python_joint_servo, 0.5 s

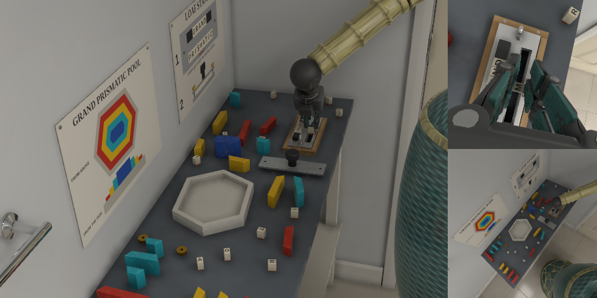R joints 129 41 42 123 -97 -80 -42, 662 -285 910, 21 -45 -87, -91 -42 0, 17. Torso joints 562. Base. Camera -259 1017 1791, 60 -60 -52, -73 -68 -5
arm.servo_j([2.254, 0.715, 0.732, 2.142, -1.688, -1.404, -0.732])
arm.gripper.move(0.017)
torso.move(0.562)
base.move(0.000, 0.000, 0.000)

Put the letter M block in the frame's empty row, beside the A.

arm.servo_j([2.240, 0.715, 0.734, 2.140, -1.696, -1.405, -0.718])
arm.gripper.move(0.013)
